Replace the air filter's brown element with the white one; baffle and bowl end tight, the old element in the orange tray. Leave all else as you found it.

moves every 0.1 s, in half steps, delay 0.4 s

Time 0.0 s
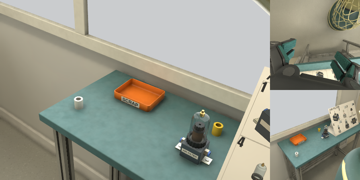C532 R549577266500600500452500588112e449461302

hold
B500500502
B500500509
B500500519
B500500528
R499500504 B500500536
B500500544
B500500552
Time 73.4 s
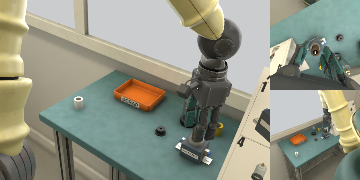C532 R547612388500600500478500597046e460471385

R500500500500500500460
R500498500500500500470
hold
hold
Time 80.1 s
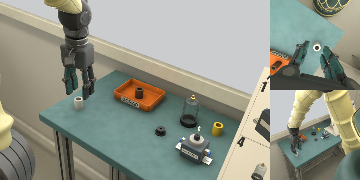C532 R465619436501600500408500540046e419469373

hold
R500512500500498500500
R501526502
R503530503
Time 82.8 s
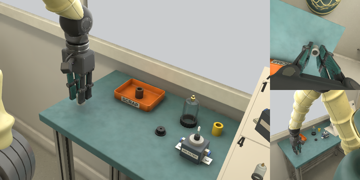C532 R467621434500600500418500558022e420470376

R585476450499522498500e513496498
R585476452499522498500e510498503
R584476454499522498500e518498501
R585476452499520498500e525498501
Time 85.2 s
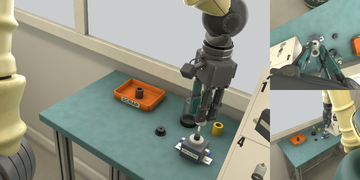C532 R547600389500600500477500597022e454466376

R498520499
R498516499
R500514500
R500512500
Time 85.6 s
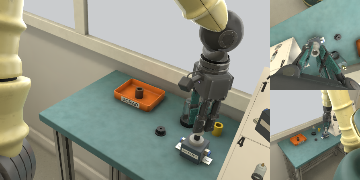C532 R547609389500600500477500597022e460468378

R498510499
hold
hold
hold
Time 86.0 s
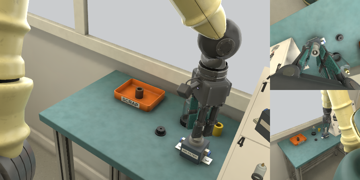C532 R547612389500600500477500597022e463468379

hold
hold
R500500500500500500516
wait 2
R500500500
R500496500
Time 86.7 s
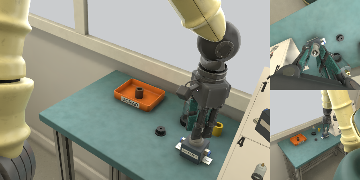C532 R547613389500600500477500597022e464468379

R500486500
R498476499500500500504e478496498
R498468499e472496496
R489466509e463496498
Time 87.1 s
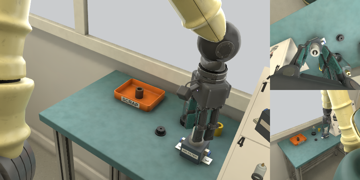C532 R547613389500600500477500597038e465468379

R474468526e449498504
R456478543e442502512
R444496557e442508519
R444522557e459512526
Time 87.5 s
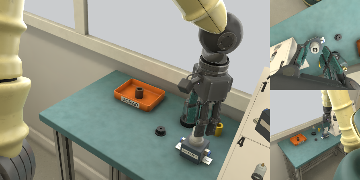C532 R547608389500600500477500597042e461468378

R450548550e485516531
R459564542e505516533
R465570536e520518533
R472564525e523516528
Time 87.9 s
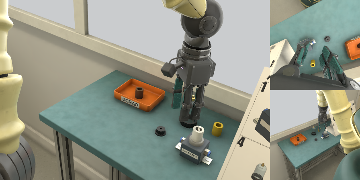C532 R537605399500600500477500597042e449468381

R481548515e524510517
R491528508e519504508
Re510500501
R501500498
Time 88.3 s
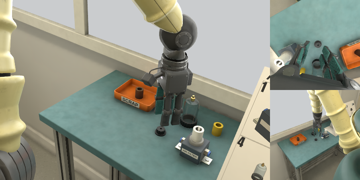C532 R528619408500600499477501597042e447473388

hold
hold
hold
R498512499
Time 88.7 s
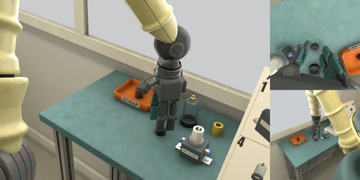C532 R527624409500600500477500597042e451475391

R498522499
R500526500
R500522500
R499514498
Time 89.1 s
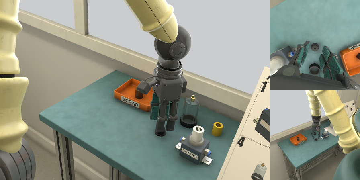C532 R527624409500600500477500597042e451474391

R501508498
R500504500
hold
R498500499500500500460
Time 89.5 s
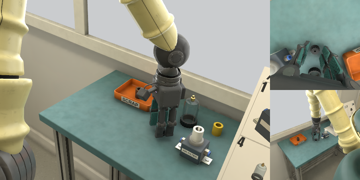C532 R527629409500600500477500597042e456476393

R498500499500500500460
R500500500500500500462
hold
hold
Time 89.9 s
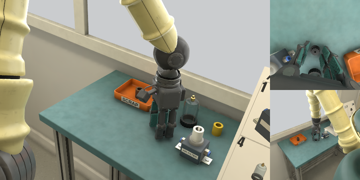C532 R527630409500600500477500597042e457476393

hold
R500494500
R500490500
R498486499
R501480498
R507460492e471488485
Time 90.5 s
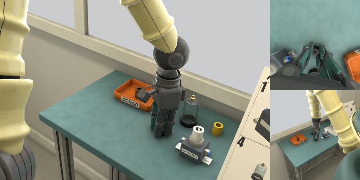C532 R527630409500600500477500597020e457476393

R515438484e464482475
R527428472e470480468
R536428463e478480467
R541432458e489482466
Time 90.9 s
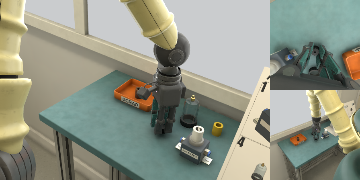C532 R527627409500600500477500597020e455475392

R544438455e499482468
R551456448e518486474
R554476445e535490479
R544496457e537494486
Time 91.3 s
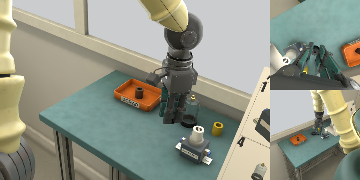C532 R532613403500600500477500597020e449471385

R527506472e528498496
R512506487e514502502
R503502497501500498500e503500503
Re498500501
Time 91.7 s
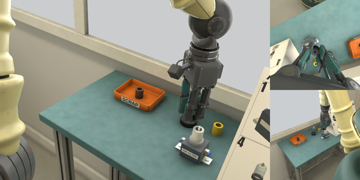C532 R543603392499600500477500597020e453467378

hold
hold
R500508500
R500514500
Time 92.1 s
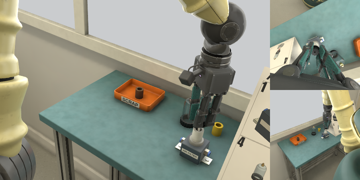C532 R547604388500600500477500597020e457467377

R500516500
R498512499
R498510499
R498506499
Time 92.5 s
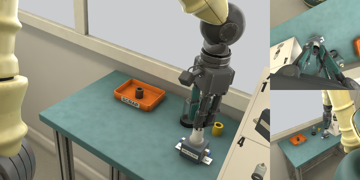C532 R547604388500600500477500597020e457467377

R500504500
hold
hold
R500504500500512500500
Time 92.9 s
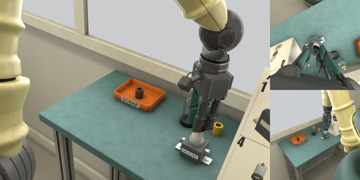C532 R547607388500600500477500597020e460468378

R500504500500530500500
R500504500500562500500
R500504500500594500500
R500504500498608499500e456560602
R500504500498610499500
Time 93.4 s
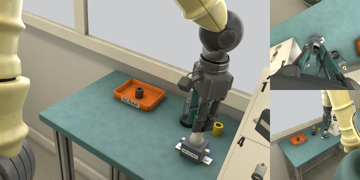C532 R547608388500600500480500598020e459468379

R500504500498610499500
R501504498498612499500e466578594
R501504498498612499500
R501504498498610499500
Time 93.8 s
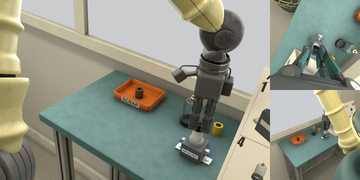C532 R547607389500600501541499591020e452476394

R499504498498610499500e478582575
R499504498498612501500
R499504498498612501500e488580563
R499504498498610499500
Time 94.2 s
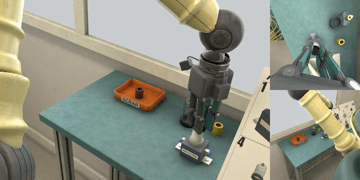C532 R547607389500600501595500531020e445491412

R499504498498610499500e493576552
R499504498498612499500
R498504499498612499500e498576543
R498504499499602502514
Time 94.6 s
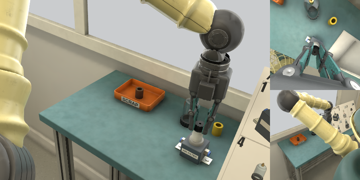C532 R547607389500600501587500451020e441507426

hold
R498504499498496499500e497508503
R496498501498442499500e494478486
R498496499500408500500
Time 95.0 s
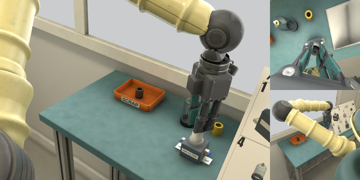C532 R547607389500600501522501402020e440522436

R501498498500394500500e505434462
R501498498500390500500e505436462
R498498501500390500500
R498498499500390500500e509430448
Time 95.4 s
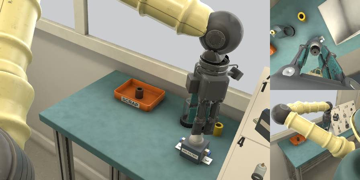C532 R547608389500600500518500402034e439524437

R499498498500390500500
R500498500500390500500e515430442
R500498500500392500500
R498498499500392500500e522432431
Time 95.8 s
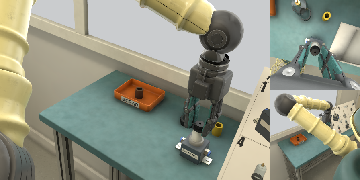C532 R547608389500600500584500446034e441508427

R498498499500390500500
R498498499500390500500e530434419
R500498500500390500500
R500498500500392500500
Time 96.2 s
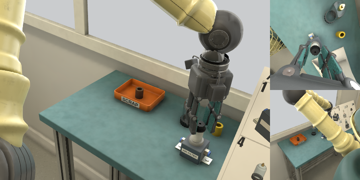C532 R547608389500600500597500526034e444493415

R500496500499392502500e543444408
R498496499500400500466
hold
R498500499500506500500
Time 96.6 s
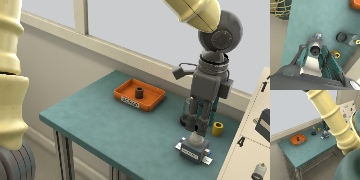C532 R547608388500600500545500589034e451478397

R498500499500558500500e473530557
R498500499500594500500
R498502499500610500500
R498502499500614500500e460568601
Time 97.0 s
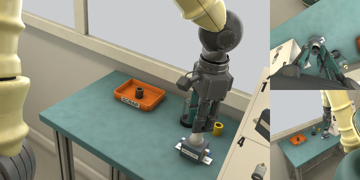C532 R547607388500600500482500598021e458468380

R499502498498614499500
R499502498498612499500
R499502498498612499500e471580585
R499502498498614501500
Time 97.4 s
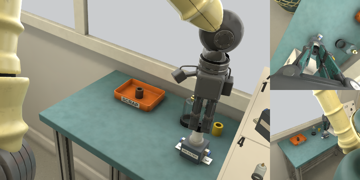C532 R547607388500600501540499592020e451477395

R498502499498614501500e481584574
R499502498498612499500
R498502499498612499500e486582563
R498504499498614499500
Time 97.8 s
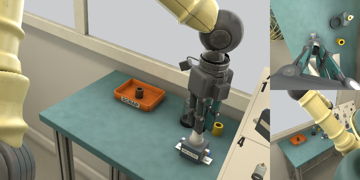C532 R547607389500600501595499532020e444492413

R498504499498614499500e493580552
R498504499498612499500
R498504499498612499500e496576543
R498504499500604500514e500572537
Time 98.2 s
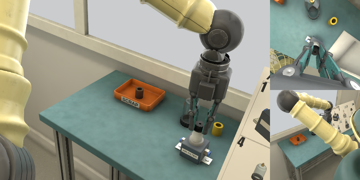C532 R547607389500600501587500451019e441508427

hold
R498502499498498499500
R498498499500442500500e500468485
R498498499500406500500
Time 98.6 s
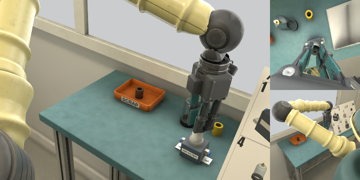C532 R547607389500600501522500403019e439522436

R501498498500394500500e502436463
R500498500500392500500
R500498500500390500500e505434456
R500498500500390500500
